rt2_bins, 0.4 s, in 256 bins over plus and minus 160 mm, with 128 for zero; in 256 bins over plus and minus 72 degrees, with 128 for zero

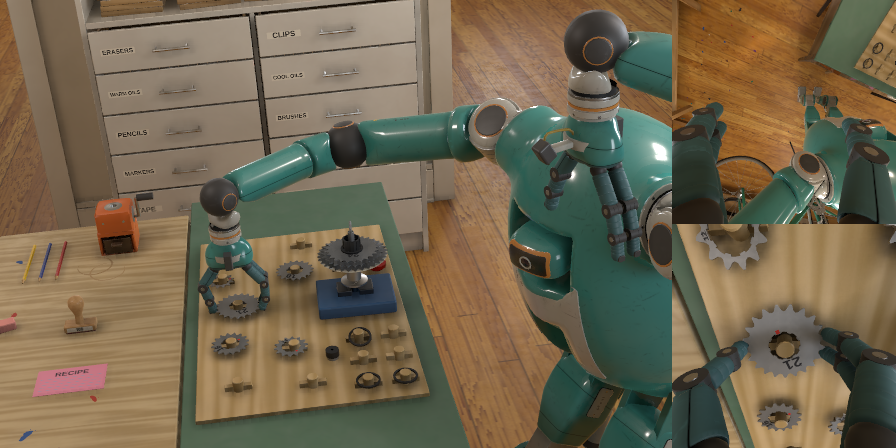R 551 -424 26, -2 1 -100, -94 35 2, 80, tips 0 -49 146, 12 48 147, -12 48 147. L 302 320 470, 0 0 -100, 0 -100 0, 126, tips 0 75 145, 12 -74 147, -12 -74 147. Base. Camera 1024 1226 1092, -34 -81 -47, -90 42 -7

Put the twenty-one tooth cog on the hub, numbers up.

0 128 128 138 128 128 128 126 128 130 128 128 126 128 128 126 128 128 128 128 128 128 128 0 128 128 128 128 128 128 128 128 128 128 128 128
